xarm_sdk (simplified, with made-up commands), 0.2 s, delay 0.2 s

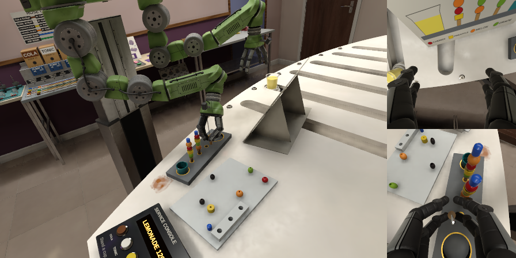R 438 3 80, 11 -53 -84, -98 -20 -1, 7, tips 19 -12 147, 18 11 146, -18 12 147, -18 -12 146. L 447 443 241, 0 0 -100, -28 -96 0, 126, tips 18 74 147, 18 -74 147, -18 -74 147, -18 74 147. Base. Camera 881 -604 595, -55 65 -52, 80 58 -14
right.set_servo_cartesian([437.8, 3.2, 80.2, -179.4, -32.9, -78.9])
right.set_gripper_position(45)
right.move_thumb(18.7, -11.5, 146.6)
right.move_index(18.4, 11.1, 146.1)
right.move_middle(-18.4, 12.1, 146.6)
right.move_ring(-18.4, -12.1, 146.5)
left.set_servo_cartesian([447.0, 442.6, 241.4, -180.0, 0.0, -16.2])
left.set_gripper_position(850)
left.move_thumb(18.4, 74.0, 146.6)
left.move_index(18.4, -74.1, 146.5)
left.move_middle(-18.4, -74.1, 146.5)
left.move_ring(-18.4, 74.1, 146.5)
base.move(0.0, 0.0, 0.0)

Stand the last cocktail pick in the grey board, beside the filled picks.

right.set_servo_cartesian([412.2, 1.4, 70.6, -179.9, -32.8, -78.8])
right.move_thumb(18.7, -11.3, 146.2)
right.move_middle(-18.4, 8.3, 145.5)
right.move_ring(-18.4, -8.1, 145.5)
left.set_servo_cartesian([447.4, 442.4, 241.4, -179.9, 0.0, -16.2])
base.move(0.0, -0.1, 0.0)
